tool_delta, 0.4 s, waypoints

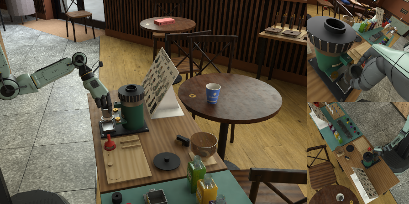R -244 745 1289, 14 98 12, 57 2 -82, 31, tips 19 21 148, 20 90 150, 8 54 75, -13 51 67. Base. Camera 1680, 0 49 87, 100 1 0

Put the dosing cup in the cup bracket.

R500500503498500501485t501521496i503479496m500500500r500500500 B500500500
